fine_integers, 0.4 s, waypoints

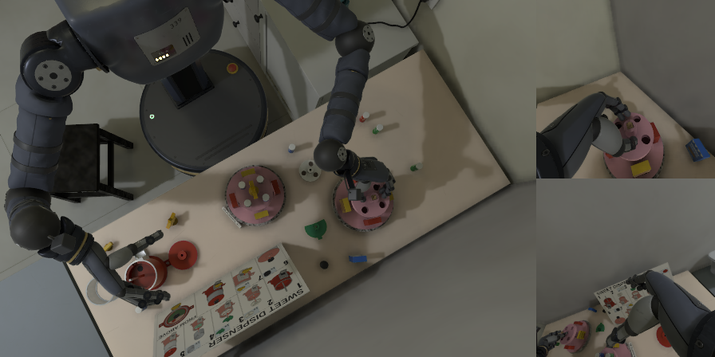R 518 -247 411, 30 79 -54, 87 -45 -18, 96, tips 15 -12 123, 21 106 124, 4 106 125, -13 107 122, -28 104 102. L 637 241 143, 49 -12 -87, -27 -96 -2, 39, tips 15 -20 124, 23 -74 126, 6 -73 126, -10 -40 65, -22 -39 57. Camera 571 -38 1201, -11 7 -99, 53 85 0
51764,-24689,41092,-20340,-11050,-9584,9600,1493,-1202,12307,2112,10563,12425,394,10631,12533,-1255,10666,12163,-2815,10435,10224,63717,24080,14262,29564,-4068,7951,3861,1522,-2001,12431,2321,-7390,12567,634,-7335,12566,-979,-4027,6486,-2176,-3905,5698

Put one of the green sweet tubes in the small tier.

51774,-24658,41080,-20339,-11055,-9589,9600,1492,-1200,12307,2113,10562,12425,393,10631,12533,-1256,10666,12164,-2815,10434,10224,62245,26035,18235,29523,-5512,6637,3898,1541,-1917,12433,2326,-7398,12565,630,-7419,12557,-986,-4040,6542,-2076,-3905,5898
